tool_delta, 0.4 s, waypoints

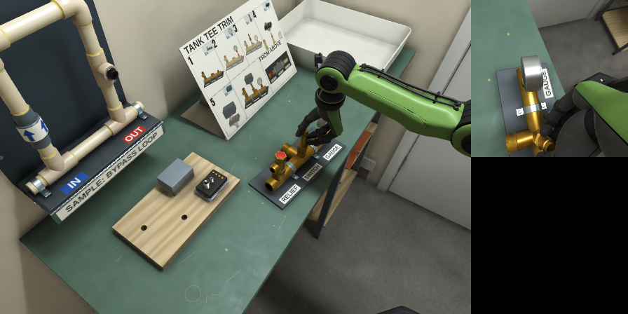R 174 653 617, -57 82 5, 82 57 2, 20, tips 15 28 124, 24 61 124, 5 65 125, -10 43 56. Base. Camera 773, -1 77 64, 100 1 0

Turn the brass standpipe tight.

R499499501500500500508t501497500i500506500m500505500r500500502 B500500500
